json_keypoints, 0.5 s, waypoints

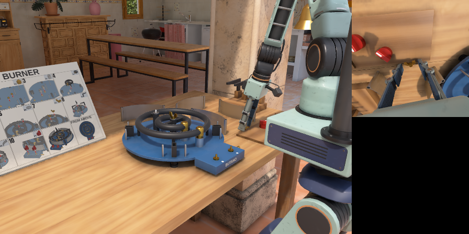R 358 -88 34, 21 6 -97, -30 96 0, 50. Base. Camera -341 820 462, 73 -59 -34, -63 -78 0
{"arm": {"points": [332.9, -95.4, 150.6, 368.9, -121.5, 33.7, 348.1, -54.4, 33.4]}, "base": [0.0, 0.0, 0.000]}

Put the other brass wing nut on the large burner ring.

{"arm": {"points": [333.1, -95.3, 149.8, 365.9, -111.2, 32.8, 351.3, -63.8, 32.8]}, "base": [0.0, -0.1, 0.000]}
